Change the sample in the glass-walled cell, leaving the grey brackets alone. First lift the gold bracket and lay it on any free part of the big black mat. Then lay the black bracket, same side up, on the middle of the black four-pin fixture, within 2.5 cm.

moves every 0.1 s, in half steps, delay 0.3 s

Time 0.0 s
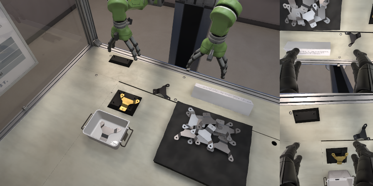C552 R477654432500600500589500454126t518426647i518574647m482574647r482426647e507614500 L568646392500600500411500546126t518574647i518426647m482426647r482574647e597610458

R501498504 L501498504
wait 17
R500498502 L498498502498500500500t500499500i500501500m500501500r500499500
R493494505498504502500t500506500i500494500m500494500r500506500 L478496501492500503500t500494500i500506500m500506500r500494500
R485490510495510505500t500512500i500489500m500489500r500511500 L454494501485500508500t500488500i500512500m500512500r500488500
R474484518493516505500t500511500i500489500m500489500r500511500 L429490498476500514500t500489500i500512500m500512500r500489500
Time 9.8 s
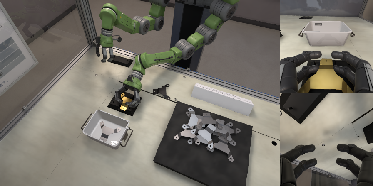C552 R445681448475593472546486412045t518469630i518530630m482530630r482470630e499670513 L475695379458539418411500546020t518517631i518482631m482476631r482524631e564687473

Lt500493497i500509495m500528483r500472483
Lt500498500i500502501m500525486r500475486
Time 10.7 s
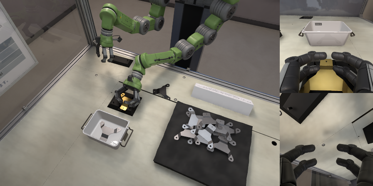C552 R445681448475593472546486412045t518469630i518530630m482530630r482470630e499670513 L474695379458539418411500546009t518517627i518493625m482478630r482523630e564687473

L502458502t500496498i500506497m500521489
L504450501t500498500i500503499
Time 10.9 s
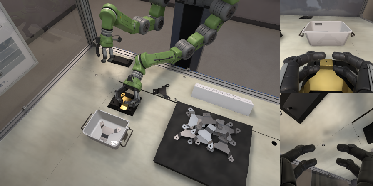C552 R445681448475593472546486412045t518469630i518530630m482530630r482470630e499670513 L475694379458539418411500546011t518518627i518492625m482478630r482522630e564687473

L502442502i500501500m500520490
L502444502t500501501i500498502m500519491r500481491
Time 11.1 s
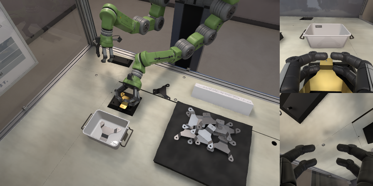C552 R445681448475593472546486412045t518469630i518530630m482530630r482470630e499670513 L474692379458539418411500546005t518515626i518495623m482478630r482522630e563686472

L502464502t500502501i500497502m500517492r500482492
Lt500503501i500496502m500516493r500484493
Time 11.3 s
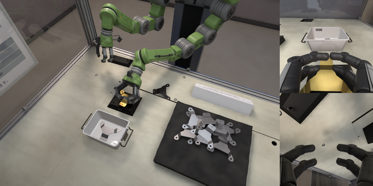C552 R445681448475593472546486412045t518469630i518530630m482530630r482470630e499670513 L475687379458539418411500546000t518514625i518498622m482478630r482522630e563684472

Lt500503501i500496502m500515494r500485494
Lm500514494r500486494
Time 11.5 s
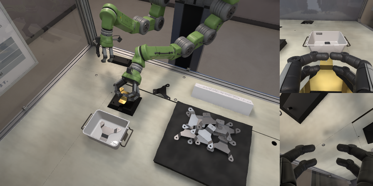C552 R445681448475593472546486412045t518469630i518530630m482530630r482470630e499670513 L474680379458539418411500546001t518514626i518497623m482478630r482522630e562681471

hold
Lt500499500i500501500m500515493r500484493
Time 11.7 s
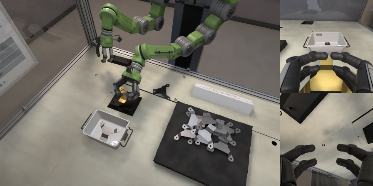C552 R445681448475593472546486412045t518469630i518530630m482530630r482470630e499670513 L475679379458539418411500546005t518516627i518495624m482478630r482522630e562680471

Lt500499499i500502498m500516492
Lt500498499i500503498m500517492r500483492
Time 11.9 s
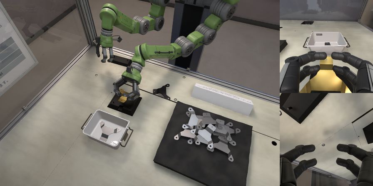C552 R445681448475593472546486412045t518469630i518530630m482530630r482470630e499670513 L475679379458539418411500546008t518517627i518493625m482478630r482522630e562680471

L506496497
L520492483m500518492r500482492
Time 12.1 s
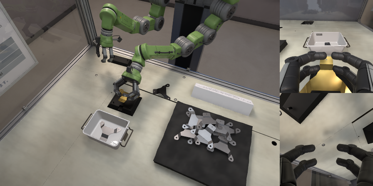C552 R445681448475593472546486412045t518469630i518530630m482530630r482470630e499670513 L475679379458539418411500546008t518517627i518493625m482478630r482522630e562680471

L535486465500498500500
L555482444502496500500i500500501m500517492r500483492
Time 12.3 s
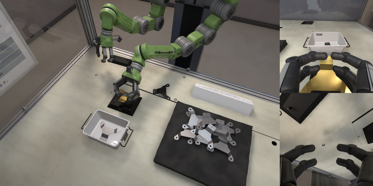C552 R445681448475593472546486412045t518469630i518530630m482530630r482470630e499670513 L475679379458539418411500546005t518516627i518495624m482478630r482522630e562680471

L568476428502496500500t500501500i500499501
L573474421502496500500m500516492
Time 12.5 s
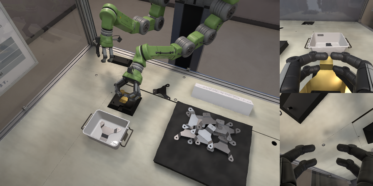C552 R445681448475593472546486412045t518469630i518530630m482530630r482470630e499670513 L477679377458539418411501546004t518515626i518495624m482478630r482522630e562680470

L575472420502494500500i500499500r500484492
L575474420502494500500m500516493r500484493
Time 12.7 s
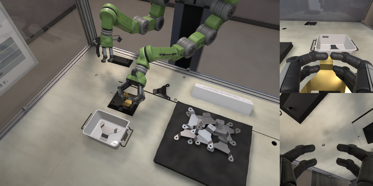C552 R445681448475593472546486412045t518469630i518530630m482530630r482470630e499670513 L481677372459540418410501544004t518515626i518496624m482478630r482522630e564680468

L573478421502496500500i500499500
L575486420502496500500
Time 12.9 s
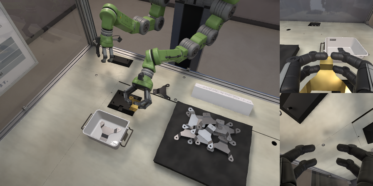C552 R445681448475593472546486412045t518469630i518530630m482530630r482470630e499670513 L488675364461540417410500543005t518516626i518495624m482478630r482522630e567678463

L575492420502494500500m500516492
L575500420502494500500i500501500r500483492
